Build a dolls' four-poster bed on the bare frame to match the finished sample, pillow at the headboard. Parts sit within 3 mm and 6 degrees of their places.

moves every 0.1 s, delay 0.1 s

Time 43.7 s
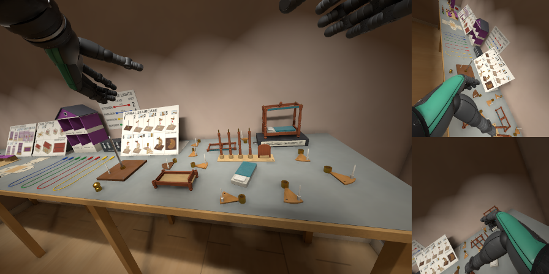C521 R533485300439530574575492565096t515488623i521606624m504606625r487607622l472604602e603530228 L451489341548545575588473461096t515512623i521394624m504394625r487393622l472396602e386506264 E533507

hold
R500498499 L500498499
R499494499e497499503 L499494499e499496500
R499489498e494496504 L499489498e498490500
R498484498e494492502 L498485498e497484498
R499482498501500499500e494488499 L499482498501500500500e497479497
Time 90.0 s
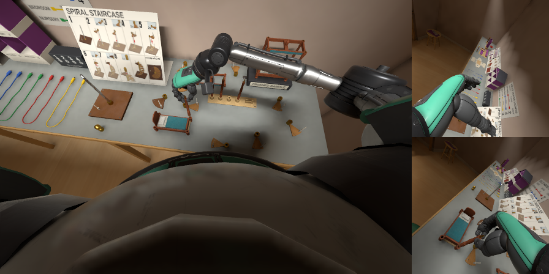C568 R481609330497600500401497513004t516539623i522558624m504558624r490540566l479539560e587564301 L385480323488545589593473526096t515512623i521394624m504394625r487393622l472396602e387486215 E492568

R501508500
R500506500
R500503500
hold
hold
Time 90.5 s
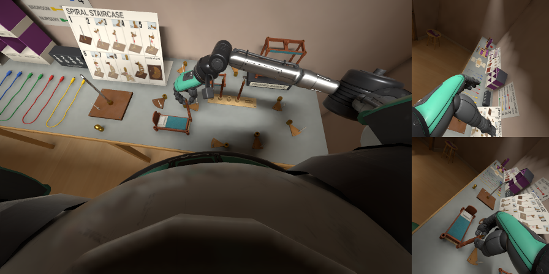C568 R482612330497600500401497513004t516539623i522558624m504558624r490540566l479539560e587565301 L385480323488545589593473526096t515512623i521394624m504394625r487393622l472396602e387486215 E492568

R500502500
R500505500
R500507500
R500506500
R500504500
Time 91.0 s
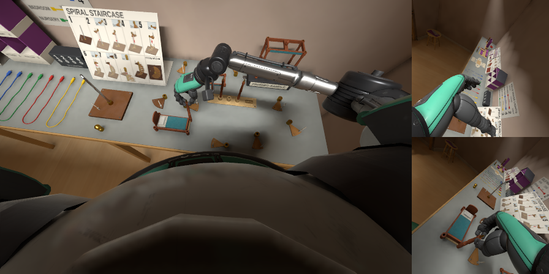C568 R481615330497600500401497513004t516539623i522558624m504558624r490540566l479539560e586565300 L385480323488545589593473526096t515512623i521394624m504394625r487393622l472396602e387486215 E492568

hold
R500501500500500499500
hold
R500501500
Rt500504499i500498499m500498499
Rt500501500i500499500m500499500
Rt500499500i500501500m500501500
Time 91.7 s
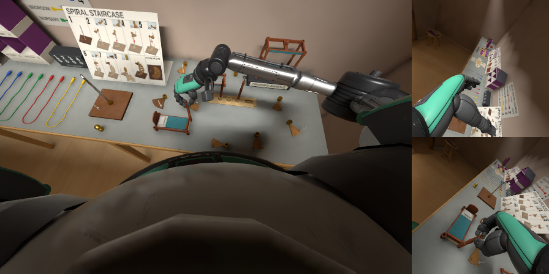C568 R481615330497600500401497513004t516539623i522558624m504558624r490540566l479539560e586566300 L385480323488545589593473526096t515512623i521394624m504394625r487393622l472396602e387486215 E492568

Rt500499500i500502500m500502500
Rt500498500i500502500m500502500
Rt500497500i500503500m500503500
Rt500493500i500506500m500506500
Rt500491501i501506501m501506501
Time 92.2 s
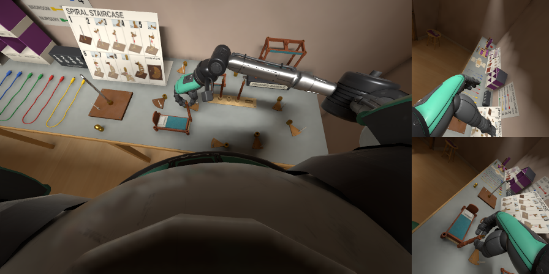C568 R481615330497600500401497513010t516536623i522561624m504561624r490540566l479539560e586566300 L385480323488545589593473526096t515512623i521394624m504394625r487393622l472396602e387486215 E492568

Rt499492501m501505501
Ri501502501m502503501
Rt500497500i501501500
hold
R500498500t500499500
R500491500i500501500
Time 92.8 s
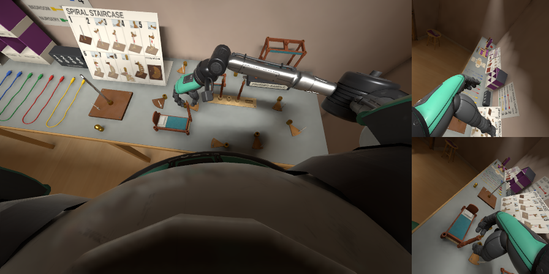C568 R481615330497600500401497513026t515526624i524567625m506568625r490540566l479539560e586566300 L385480323488545589593473526096t515512623i521394624m504394625r487393622l472396602e387486215 E492568

R500484500
R500480500
R500481499
R500488500
hold
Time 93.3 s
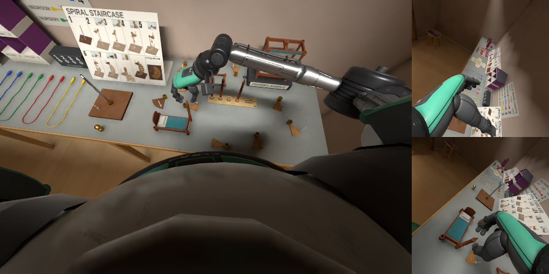C568 R481608330497600500401497513027t515526624i524568625m506568625r490540566l479539560e586564301 L385480323488545589593473526096t515512623i521394624m504394625r487393622l472396602e387486215 E492568

hold
hold
R500495499502503502500
R501491500504506504500
R505490504506510506500
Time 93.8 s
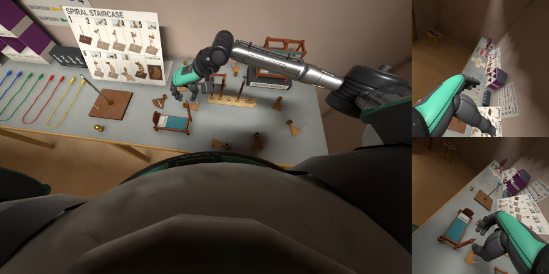C568 R481606330496600502401495516027t515526624i524568625m506568625r490540566l479539560e587563301 L385480323488545589593473526096t515512623i521394624m504394625r487393622l472396602e387486215 E492568

R509492508507512507500
R513496512507514508500e520500487
R515498515508514508500
R516500516508515508500
R516499517508515508500
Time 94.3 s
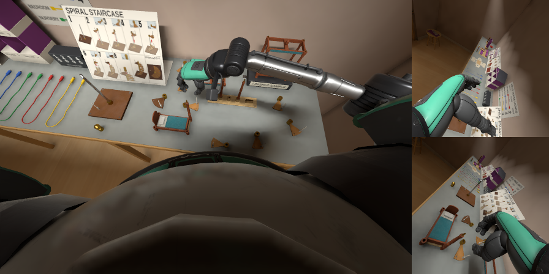C568 R487602337485597517409479537027t515526624i524568625m506568625r490540566l479539560e596563295 L385479323488545589593473526096t515512623i521394624m504394625r487393622l472396602e387486215 E492568

R516500518507516507500
R517500519505516505500
R517500520502517504500
R516500521499518502500
R515500520495518501500
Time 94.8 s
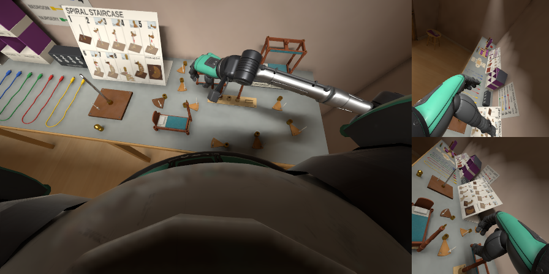C568 R495602347482594530427467560027t515526624i524568625m506568625r490540566l479539560e601567287 L385479323488545589593473526096t515512623i521394624m504394625r487393622l472396602e387486215 E492568

R514500520493517499500
R513499519491516498500
R512499518490516497500
R512500517489515497500
R512500517489515497500
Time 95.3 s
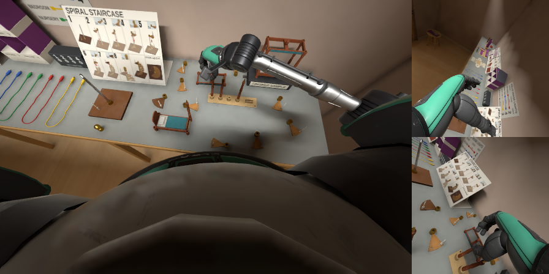C568 R503602357492598519448480583027t515526624i524568625m506568625r490540566l479539560e597569290 L385479323488545589593473526096t515512623i521394624m504394625r487393622l472396602e387486215 E492568

R512501517489514497500
R511504516490513498500
R507509511493509498500
R504512506497505499500
R502510502499502499500
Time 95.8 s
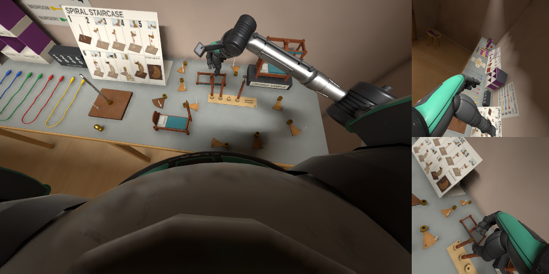C568 R508605364498600503466497594027t515526624i524568625m506568625r490540566l479539560e590569295 L385479323488545589593473526096t515512623i521394624m504394625r487393622l472396602e387486215 E492568

hold
hold
hold
R499506499t500504500i500496500m500495500
R498513499
R498517499t500504500i500496500
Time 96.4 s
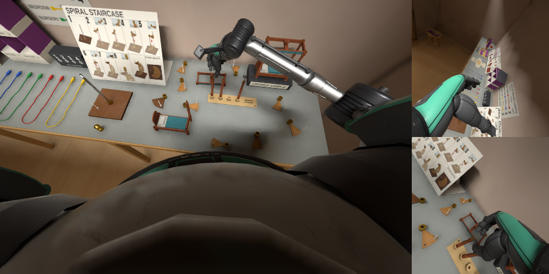C568 R508608364499600503467497594025t515527624i524567625m506567625r490540566l479539560e589570295 L385479323488545589593473526096t515512623i521394624m504394625r487393622l472396602e387486215 E492568

R499517500t500503500i500499500r500500499l500500499
R500517500t500501500i500498500r500500499
R500514500t500501500i500499500m500498500
R500508500t500504499i500497499m500497499r500500498l501500498
Rt499500500i500499500m500501500r500500501l501500500
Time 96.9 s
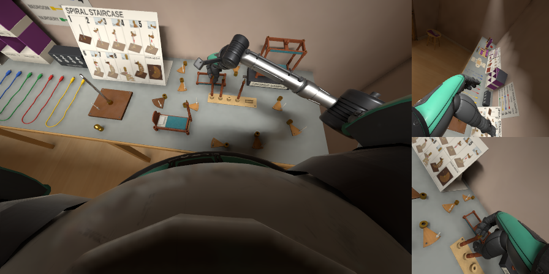C568 R508616364499600503467497594016t515531624i524563625m506562625r490540565l478539559e588573293 L385479323488545589593473526096t515512623i521394624m504394625r487393622l472396602e387486215 E492568

Rt500499500m500502500
Ri500501501
Rt500501501i499499500m499498500l500500501
Rt500505499i499497499m499497499
Rt500506499i499497499m499497499
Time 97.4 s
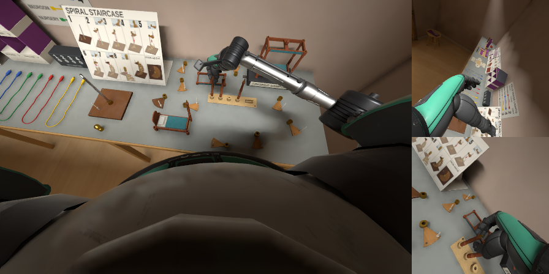C568 R508617364499600503467497594015t515532624i523562625m506562625r490540566l479539560e588573293 L385479323488545589593473526096t515512623i521394624m504394625r487393622l472396602e387486215 E492568

Rt501507499i499497499m499497499
Rt501505499i499497499m499497499
Rt501505499i499497499m499497499
Rt501507498i499497499m500497499
Ri499497499m500497499
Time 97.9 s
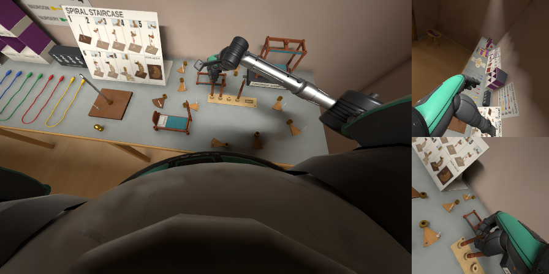C568 R508617364499600503467497594005t516538623i522558624m504558624r490540566l479539560e588573293 L385479323488545589593473526096t515512623i521394624m504394625r487393622l472396602e387486215 E492568

hold
Rt500505498
hold
hold
R500491500e502494503
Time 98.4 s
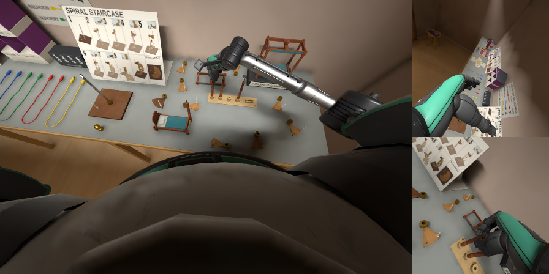C568 R508617364499600503467497594004t516539623i521558624m504558624r490540566l479539560e588573293 L385479323488545589593473526096t515512623i521394624m504394625r487393622l472396602e387486215 E492568

R500480500500499500500
R500468500500496500500
R498462498500492500500
R488461494500487500500
R475466489499483500500
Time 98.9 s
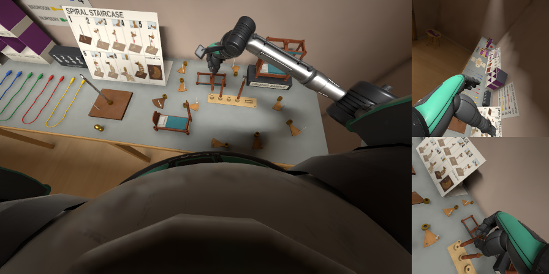C568 R507604363499600503460497591004t516539623i521558624m504558624r490540566l479539560e590569295 L385480323488545589593473526096t515512623i521394624m504394625r487393622l472396602e387486215 E492568

R462478484499483500500
R454490481500483500500
R450498479500484500500
R451500479500484500500e471501512
R451500478500485500500e470500512
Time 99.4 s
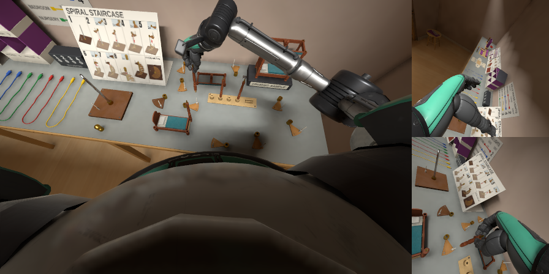C568 R485596354498600502434497575004t516539623i521558624m504558624r490540566l479539560e581568302 L385480323488545589593473526096t515512623i521394624m504394625r487393622l472396602e387486215 E492568

R451499478500485500500
R451500478499485500500
R451500479500485501500
R451501479500485501500
R454503479500486500500
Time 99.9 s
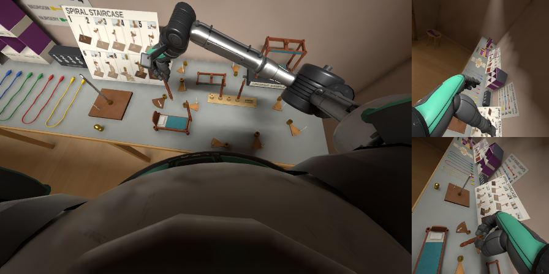C568 R460596343498600501416498554004t516539623i521558624m504558624r490540566l479539560e563568307 L385479323488545589593473526096t515512623i521394624m504394625r487393622l472396602e387486215 E492568

R460510482500487500500
R469518486500490501500
R483523492500494501500
R495523497
R500514500
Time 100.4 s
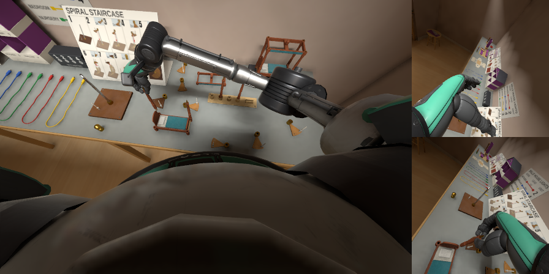C568 R444604336498600500408498538004t516539623i521558624m504558624r490540566l479539560e549569307 L385480323488545589593473526096t515512623i521394624m504394625r487393622l472396602e387486215 E492568

R501505501
hold
hold
R500504499
R501507498
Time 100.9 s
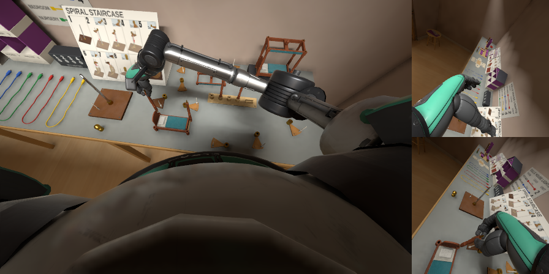C568 R443606336498600501408497538004t516539623i521558624m504558624r490540566l479539560e548570306 L385479323488545589593473526096t515512623i521394624m504394625r487393622l472396602e387486215 E492568

R501509498
R501509499
R500508500
R500506500
R500503500
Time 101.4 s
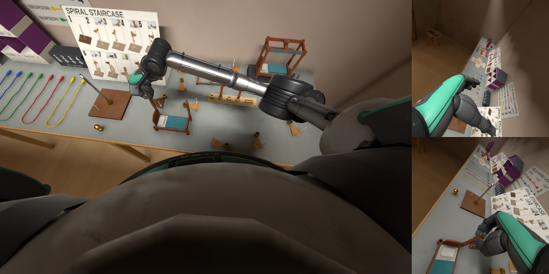C568 R444611335498600501408498538004t516539623i521558624m504558624r490540566l479539560e549572305 L385479323488545589593473526096t515512623i521394624m504394625r487393622l472396602e387486215 E492568

hold
hold
hold
R500502500
R500505500
R500506500
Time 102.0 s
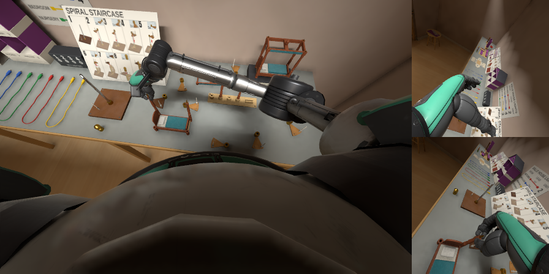C568 R444612335498600501408498538004t516539623i521558624m504558624r490540566l479539560e549572304 L385479323488545589593473526096t515512623i521394624m504394625r487393622l472396602e387486215 E492568

R500506500
hold
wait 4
R500501500
hold
R500501499
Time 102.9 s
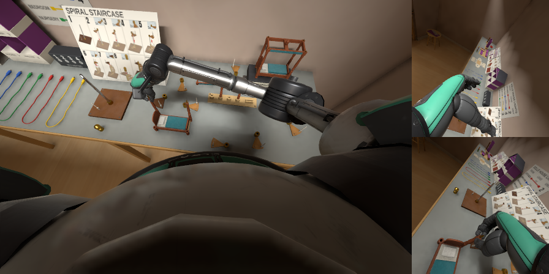C568 R444614335497600501408497538004t516539623i521558624m504558624r490540566l479539560e549573304 L385479323488545589593473526096t515512623i521394624m504394625r487393622l472396602e387486215 E492568

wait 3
Rt500502499i500499499m500499499
Rt500499500i500499500m500499500
Ri500501500m500501500
Rt500499500i500502500m500502500
Rt500498500i500503500m500503500
Rt500497500i500503500m500503500
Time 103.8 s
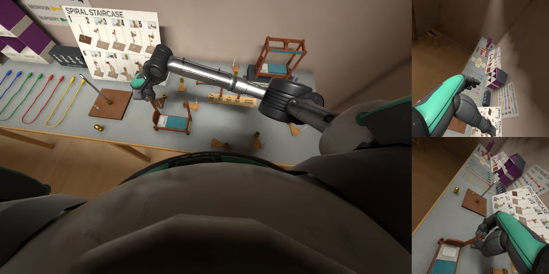C568 R444614335498600501408498538006t516537623i521559624m504559624r490540566l479539560e549573304 L385479323488545589593473526096t515512623i521394624m504394625r487393622l472396602e387486215 E492568

Rt500492501i501507501m500507501
Rt500491501m501506501
Ri502504501m502505501
Rt499496501
Rt499498500i501501500
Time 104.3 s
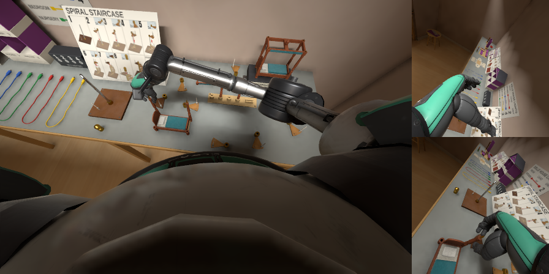C568 R444615335498600501408498538023t516528624i522567625m505566625r490540566l479539560e549573304 L385479323488545589593473526096t515512623i521394624m504394625r487393622l472396602e387486215 E492568

hold
R500495500t500499500
R500488500
R500482500e501491506
R500480500
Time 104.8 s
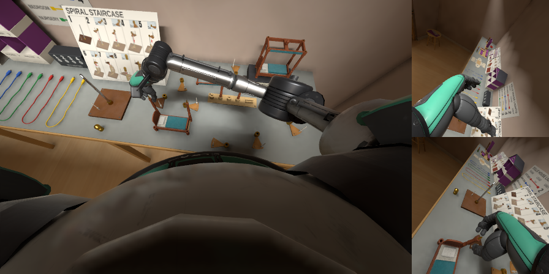C568 R444611335497600501408497538027t515526624i523568625m506567625r490540566l479539560e549572304 L385479323488545589593473526096t515512623i521394624m504394625r487393622l472396602e387486215 E492568

R500485500
R500493500
R500498500
hold
hold
R505493501503502502500
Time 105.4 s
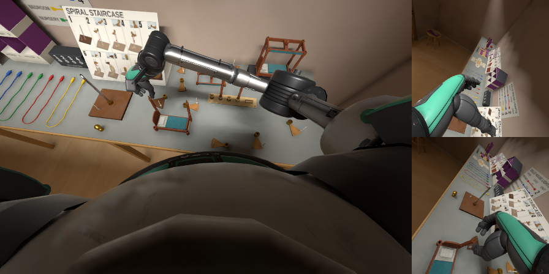C568 R444607335498600501408497538027t515526624i523568625m506567625r490540566l479539560e549570306 L385480323488545589593473526096t515512623i521394624m504394625r487393622l472396602e387486215 E492568

R512487503505503504500
R527489508508504507500
R541495512510505508500
R551499515511505509500
R553500516511505509500
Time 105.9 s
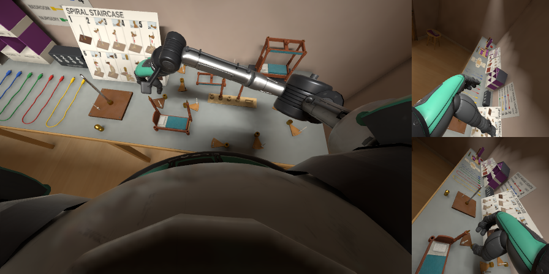C568 R454603339489599512411485543027t515526624i523568625m506567625r490540566l479539560e562572304 L385480323488545589593473526096t515512623i521394624m504394625r487393622l472396602e387486215 E492568

R552501517509505507500
R551501517507506505500
R550501518503506502500
R550501518500506500500
R550499519496506498500e533478493
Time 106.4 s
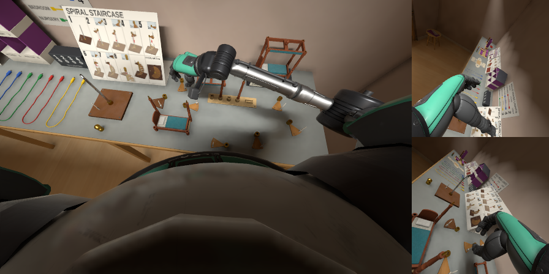C568 R480603348480594527418469548027t515526624i523568625m506567625r490540566l479539560e589573293 L385480323488545589593473526096t515512623i521394624m504394625r487393622l472396602e387486215 E492568

R550499520492506496500
R549499520489506494500
R548499520487506493500
R546500519486505493500
R542503517487505493500
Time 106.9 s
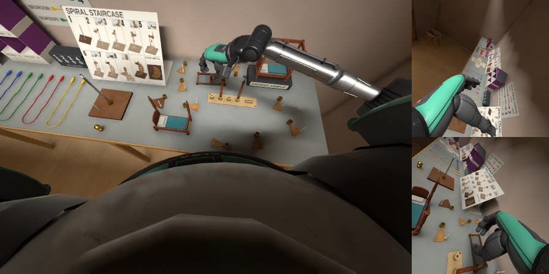C568 R506603357490598515422483560027t515526624i523568625m506567625r490540566l479539560e602561291 L385480323488545589593473526096t515512623i521394624m504394625r487393622l472396602e387486215 E492568

R528510511491503495500
R515514506496502497500
R505511502
hold
hold
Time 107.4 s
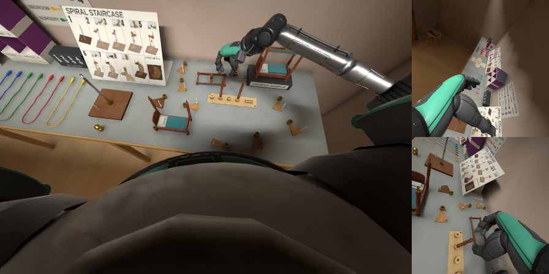C568 R519607362498600502424497565027t515526624i523568625m506567625r490540566l479539560e603558291 L385480323488545589593473526096t515512623i521394624m504394625r487393622l472396602e387486215 E492568

hold
hold
R500506500499500500500t500503500i500499500m500498500
R500513501t500505500i500496500m500496500
R500518501
R499518500t500503500i500496500m500497500
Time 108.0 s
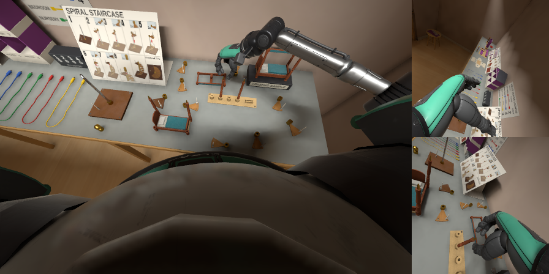C568 R519610362498600501424498565023t515528624i523567625m506566625r490540566l479539560e603559291 L385480323488545589593473526096t515512623i521394624m504394625r487393622l472396602e387486215 E492568

R500517499t500503499i500499500m500499500r500500499l500500499
R500514500t500505499i500499500m500498500r500500497l500500498
R500508500t500501500m500501500r500500499l501500500
Rt500504499i500498499m500498499r500500499l500500499
Rt500497500i500499500m500500501r500500502l500500501
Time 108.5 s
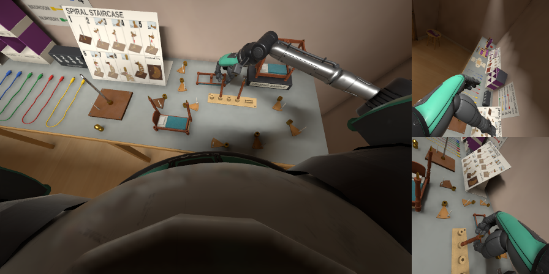C568 R519618362498600501424498565014t515534624i523563625m506562625r490540564l479539558e601562291 L385480323488545589593473526096t515512623i521394624m504394625r487393622l472396602e387486215 E492568

Rt500497501m500500501
Rt500501501i499499500m499498500
Rt500505499i499497499m499497499
Rt501507499i499497499m499497499
Rt501507498i499497499m499497499
Rt501505499i499497499m499497499
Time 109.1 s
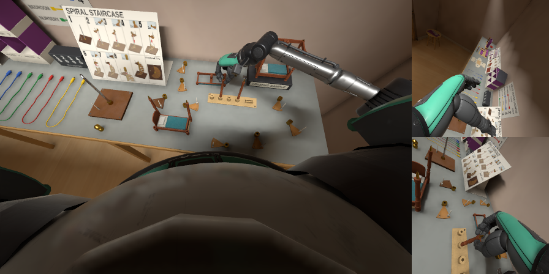C568 R519618362498600501425498566008t515536623i523560624m505560625r490540566l479539559e602562291 L385480323488545589593473526096t515512623i521394624m504394625r487393622l472396602e387486215 E492568

Rt501506498i499497499
Rt500507498i499497499m500497499
hold
hold
hold
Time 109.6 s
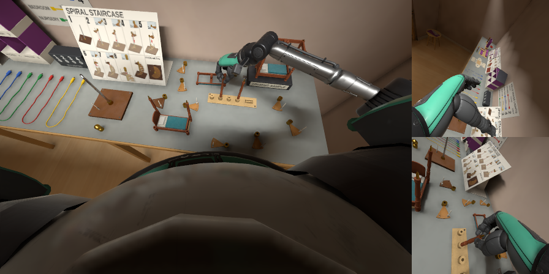C568 R519618363498600501425497566004t516540623i521559624m504558624r490540566l479539559e602562291 L385480323488545589593473526096t515512623i521394624m504394625r487393622l472396602e387486215 E492568

R500490500m500497498
R498481497500499500500
R490480487500494500500
R480485475500488500500
R473489466500483500500
